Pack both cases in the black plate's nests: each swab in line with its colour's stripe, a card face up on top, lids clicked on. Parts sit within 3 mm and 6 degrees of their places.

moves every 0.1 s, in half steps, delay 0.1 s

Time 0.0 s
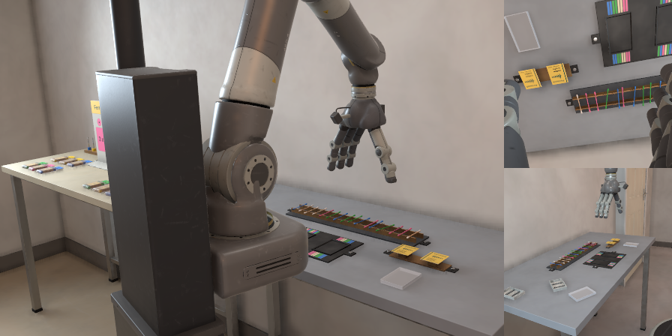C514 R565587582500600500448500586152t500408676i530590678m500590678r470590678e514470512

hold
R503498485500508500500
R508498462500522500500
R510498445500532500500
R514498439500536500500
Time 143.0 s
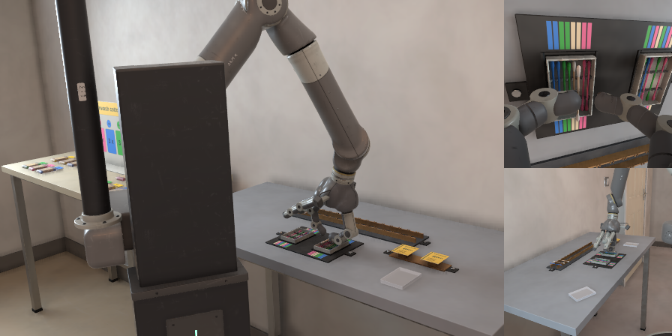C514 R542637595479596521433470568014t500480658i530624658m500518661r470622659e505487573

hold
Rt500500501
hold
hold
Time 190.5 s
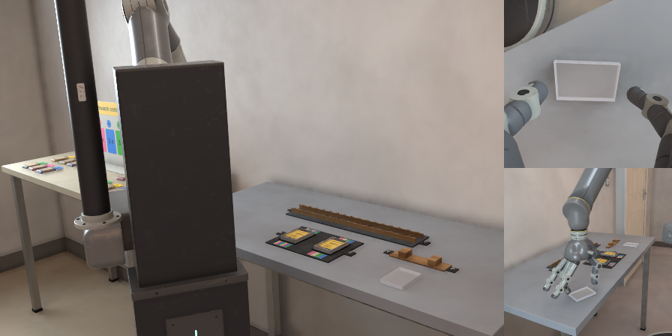C514 R456635658499600501468499595094t500440676i530623659m500557678r470624657e435486603

R499516498
hold
hold
hold
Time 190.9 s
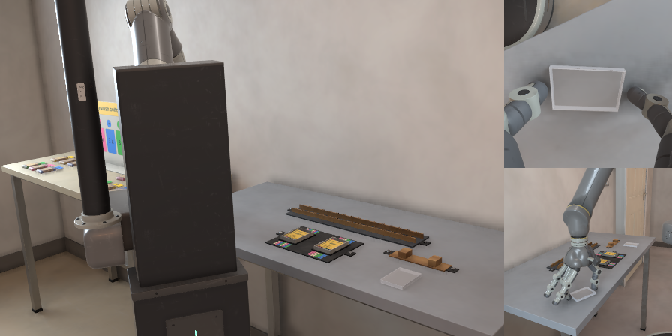C514 R456640658499600501467499594094t500440676i530623659m500557678r470624657e435489606

Rt500505500i500502498m500496500
Rt500506500m500495500
Rt500505500m500495500
Rt500505500m500495500
Rt500504500m500495500
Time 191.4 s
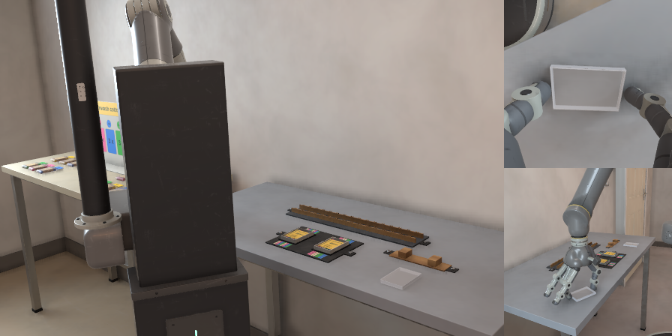C514 R456640658499600501467499594085t500445676i530622659m500553678r470624657e435488606

Rt500504500m500495500
Rt500501500i500502498m500498500r500498502
Ri500500499r500497503
Rr500496504
Ri500501499r500496504
hold
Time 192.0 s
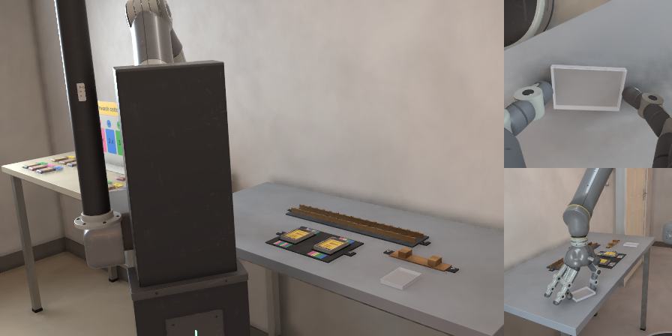C514 R456640658499600501467499594082t500446676i530618662m500552678r470622659e435488606

Ri500503497r500499501
hold
R500498500
R502482499500502500500e489492488
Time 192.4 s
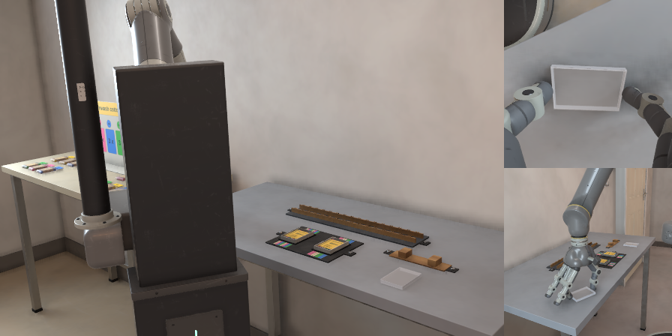C514 R456640658499600501467499594082t500446676i530616664m500552678r470620661e435488606

R507464496500504500500
R523458484500512500500m500497500r500501499
R546464472500522500500
R563476461500530500500t500502500
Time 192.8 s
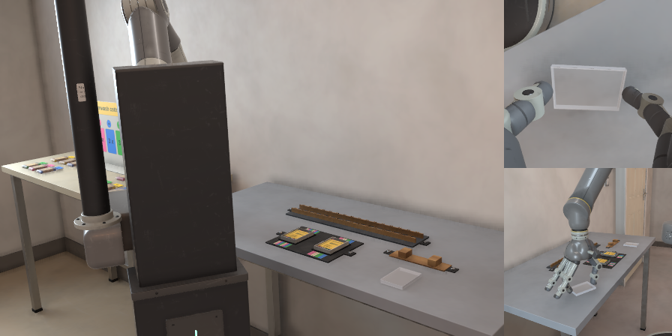C514 R458633656499600501471498596082t500446676i530615665m500551678r470620661e435485601

R571486454499534498500
R576494452497536499500
R576498452498536501500
R576500452500536500500
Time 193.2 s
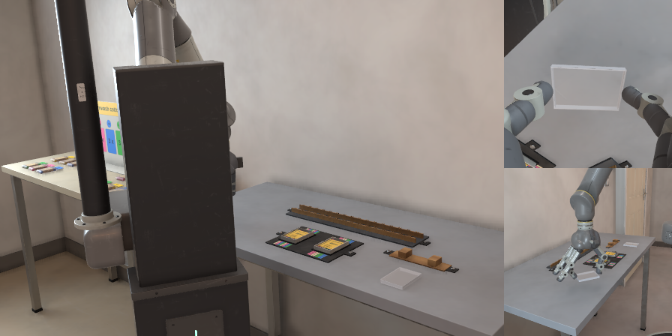C514 R473630647500600501496499600081t500446676i530615665m500551678r470618663e440481597

R576500452499536498500
R575500453499534498500
R575502453500534500500
R578500451500536500500
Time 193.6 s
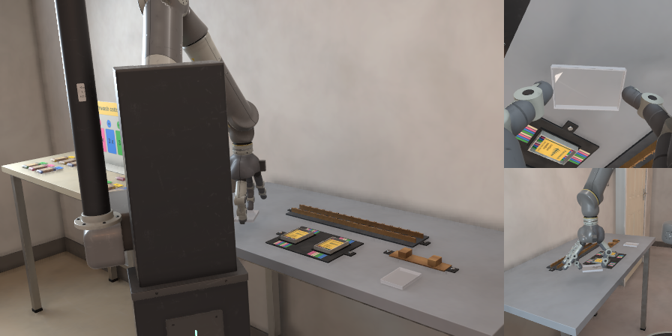C514 R490630636500600501523499597081t500446676i530615665m500551678r470618663e448480597

R578500451499536498500
R576500452499536498500e530508509
R575500453500536500500e531510511
R575504453500536500500
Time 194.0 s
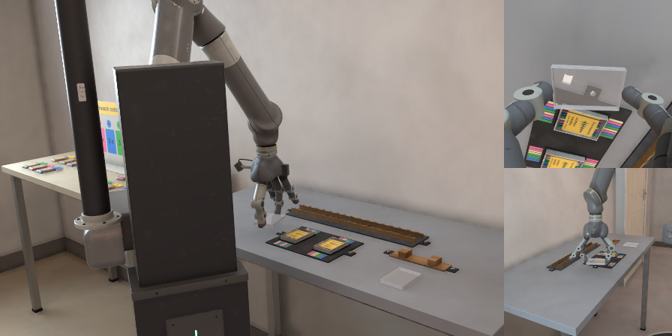C514 R508630625501600501550499587081t500446676i530615665m500551678r470618663e455481597

R571508454499534498500
R551516467499524498500
R529522483500514500500
R513516491
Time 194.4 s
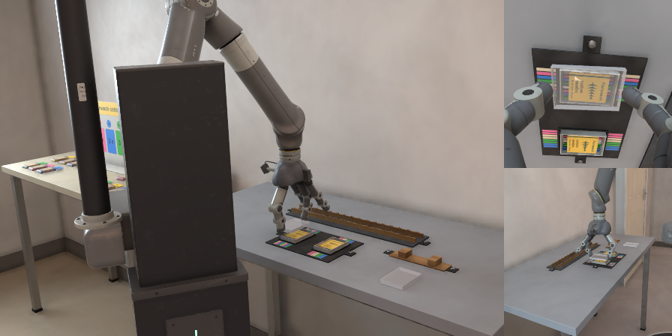C514 R522632616501600501569499572081t500446676i530615665m500551678r470618663e464484600

hold
hold
hold
R500512500
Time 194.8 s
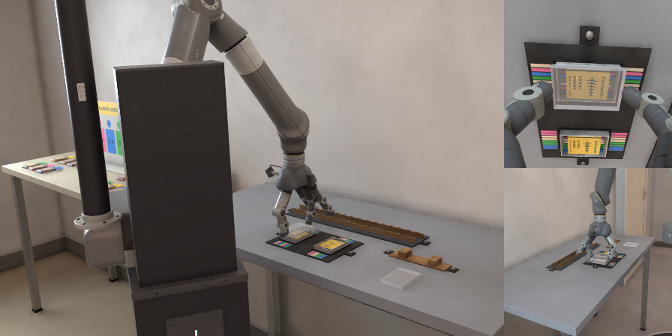C514 R524634615501600501571499570081t500446676i530615665m500551678r470618663e466485601

R499522498t500501500i500505496m500498500r500502498
R500518500i500502499m500499500r500501499
Rt500499500i500501500m500501500r500501500
Rt500498500i500499501m500502500
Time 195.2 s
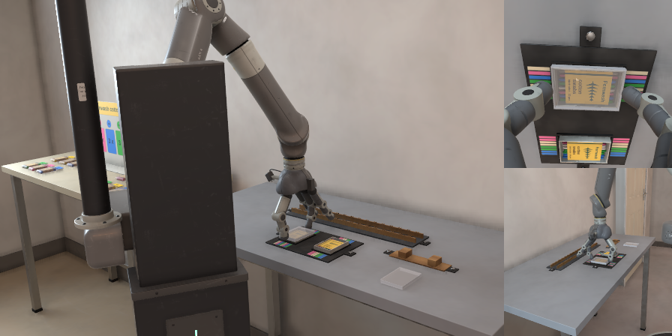C514 R524637614501600501571499570081t500446676i530616664m500551678r470617664e468487603

Rt500496500m500504500
Rt500495500m500505500r500501500
Rt500495500i500504497r500504497
Ri500507494r500504496
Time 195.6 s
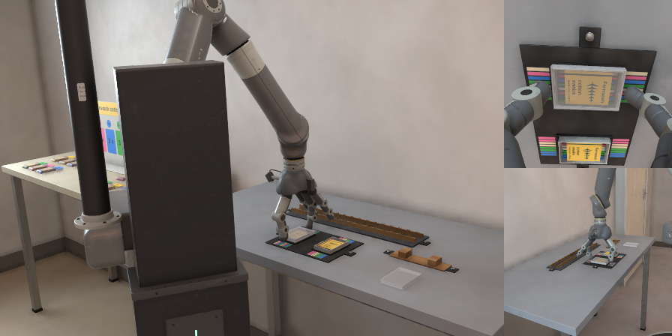C514 R524637615501600501571499570088t500443676i530615665m500555678r470619662e468487603

Rr500504496
Ri500505495m500501500r500504497
Ri500505496
hold
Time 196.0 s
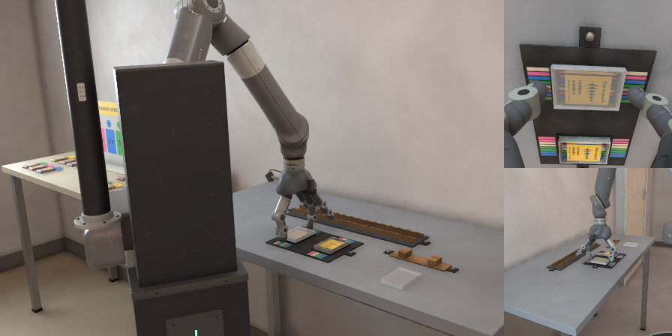C514 R524637615501600501571499570093t500440676i530619662m500557678r470620661e468487603

Ri500504497
R500498500i500505496
R502486499i500503497
R502476499
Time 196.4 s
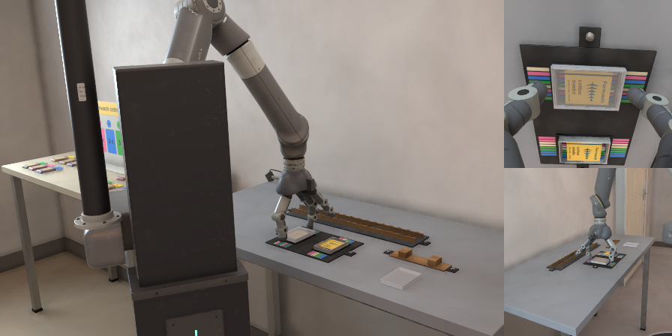C514 R524637615501600501571499570093t500440676i530623659m500557678r470624657e468487603

R500484500i500502498
hold
hold
Rt500504500i500502498m500496500
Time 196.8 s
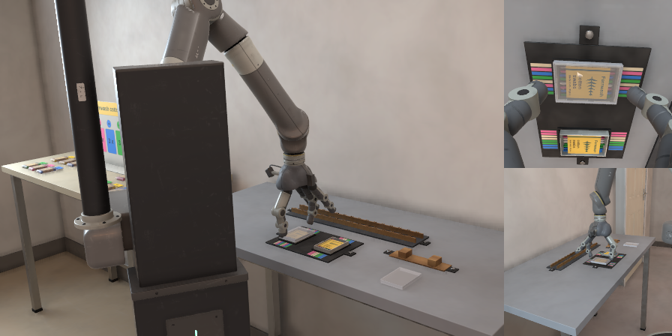C514 R524634615501600501571499570094t500440676i530622659m500557678r470624657e466485601

Rt500512500i500502498m500488500
hold
Rt500510500m500488500
Rt500511500m500488500
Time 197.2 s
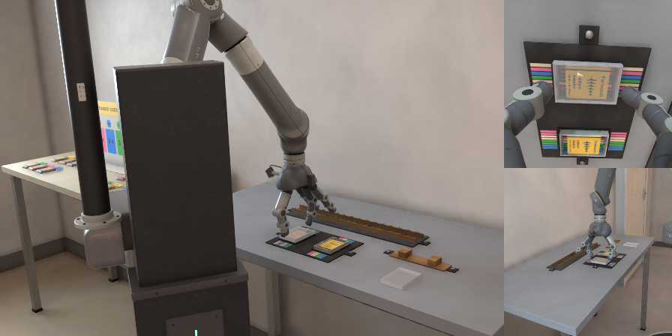C514 R524634615501600501571499570077t500448676i530622660m500548678r470624657e466485601

Rt500511500m500495500
Rt500505500m500495500
Rt500505500m500496500
Rt500503499m500494499
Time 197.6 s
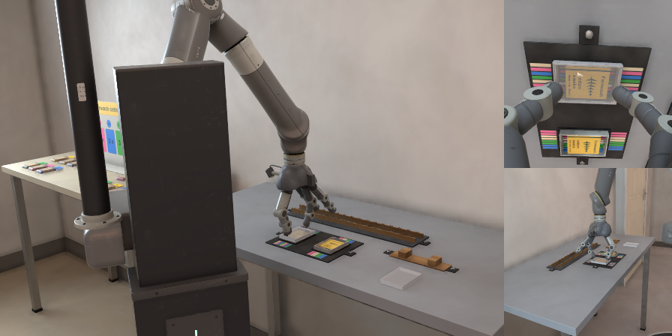C514 R524634615501600501571499570057t500459676i530622660m500539678r470624657e466485601

Rt500513497i500499500m500481495r500495504
Rt500503499i500503497m500495499r500501500
Rt500500501i500505496m500504501
Ri500503497
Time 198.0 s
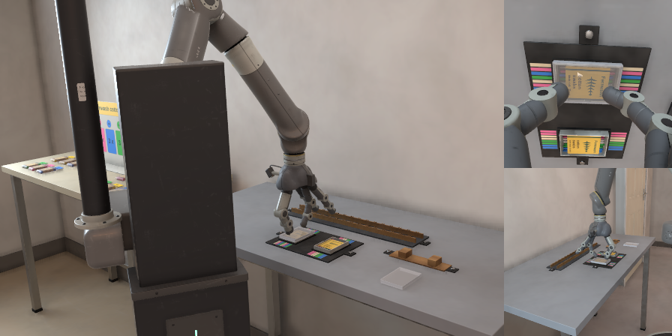C514 R524634614501600501571499570037t500466674i530619662m500526676r470622659e466485601

Rt500497501i500505496
R500502500
R500506500
R500510500
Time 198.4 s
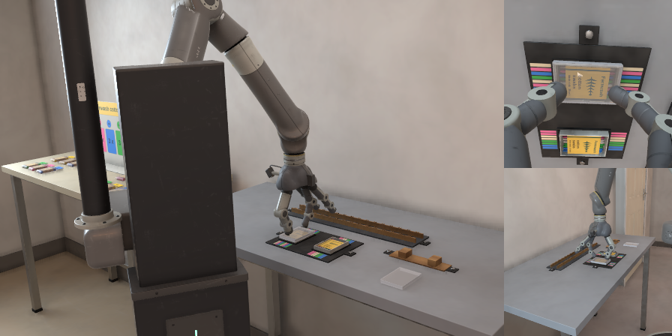C514 R524634614501600501571499570049t500463676i530624658m500535678r470624657e466485601

hold
R500502500502500499500
hold
hold
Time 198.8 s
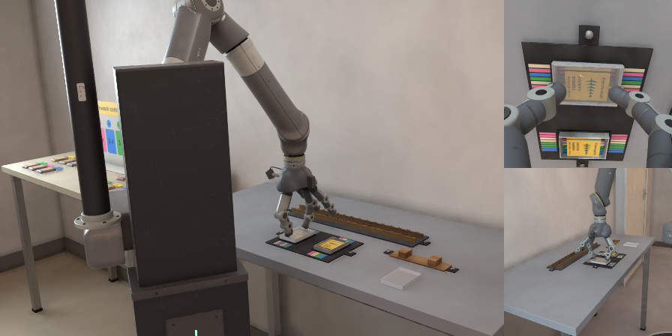C514 R524635614501600501571499570049t500462676i530625657m500535678r470624657e467486602

R500512500
R498518501
R498518501m500502501
Rt500500501
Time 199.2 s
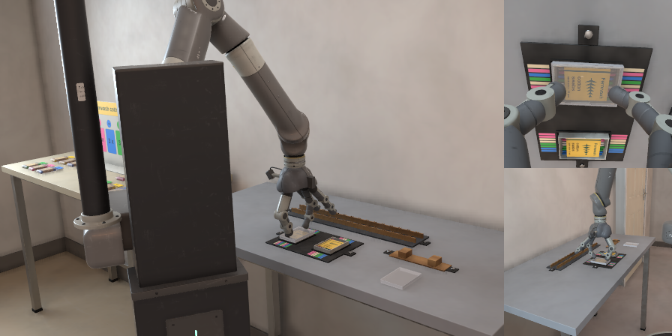C514 R524635614501600501571498570049t500462675i530625657m500535677r470624657e467486602

hold
Rt500502500i500499501m500497500r500500501
R500512500t500503500i500497502m500494499r500498502
R500490500501502497500t500502500i500498502m500496500r500498502
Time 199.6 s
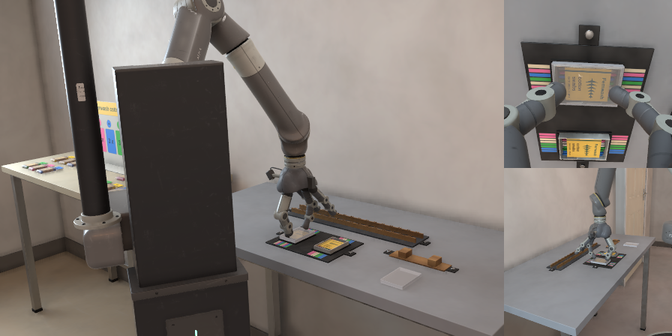C514 R524636614500600501571499570049t500462675i530625657m500535677r470625657e467486602

R505466493501510497500t500498501i500500499m500502501r500499500
R524456468502538499500t500486501i500502498m500517501r500504496
R540462443502570499500t500477501m500525501
R554478430500588500500t500480500i500505496m500520500r500503497
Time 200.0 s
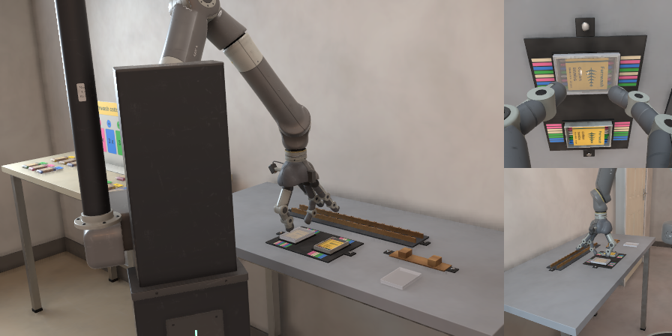C514 R526630611501600501580498560054t500460676i530621660m500537678r470620661e465484599

R555492424500594500500i500505496r500503497e518524527
R559498422500596500500
R559500422498596501500r500503497
R559500422498596501500
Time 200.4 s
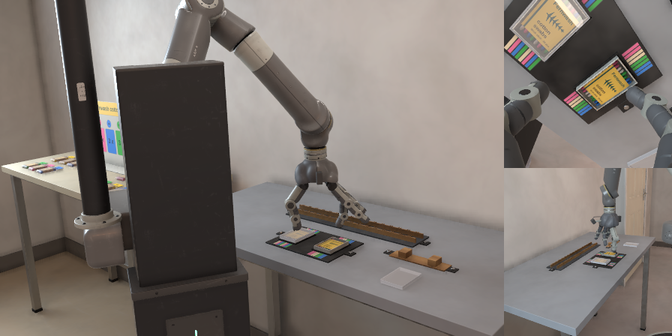C514 R539627595502600500600498493092t500441676i530624657m500557678r470620661e469487603

R559500422499596498500r500503497
R558500421499596498500r500503497
R558500421500596500500r500503497
R559500422500596500500r500503497
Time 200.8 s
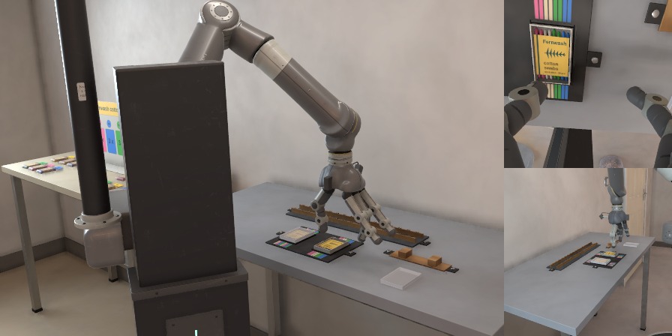C514 R552627577501600499568499426093t500441676i530624658m500557678r470618663e479498610

R559500422499596498500e564564514
R557500423499596498500r500505496e567568508
R557500423499596498500r500506495e571566497
R558502421499596498500r500505496e575566488
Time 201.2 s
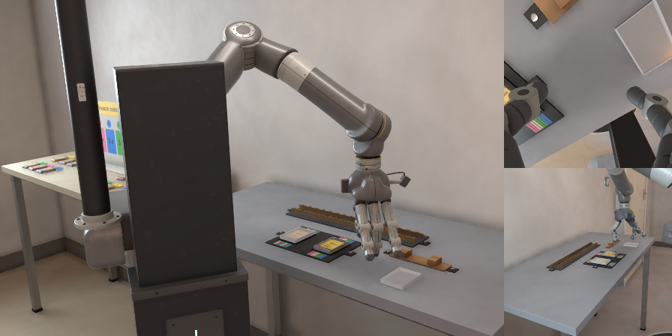C514 R565627560499600499498499400093t500441676i530624658m500557678r470616664e495512612

R554506425500592500500r500505496e572564483
R541518445500568500500r500505496e555556485
R526526467499540498500r500505496
R510518484499518498500
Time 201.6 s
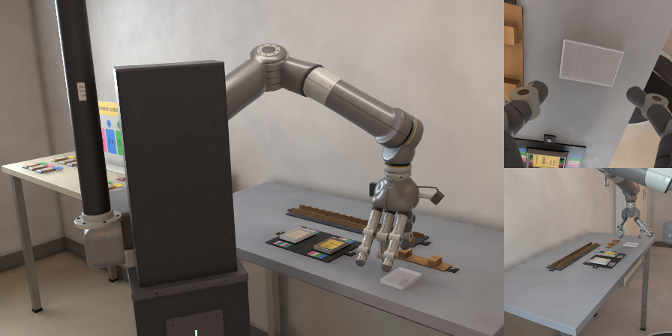C514 R576629544498600499437498422093t500441676i530624658m500557678r470622660e510525609

hold
R498500501499500498500r500502498
hold
R500504500
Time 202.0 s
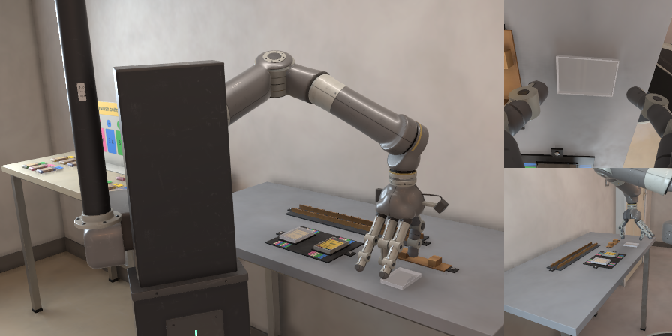C514 R578631542499600499431498428093t500441676i530624658m500557678r470623659e512528608

R501522497500502500500
R502540495500506500500
R501540497
R500530500
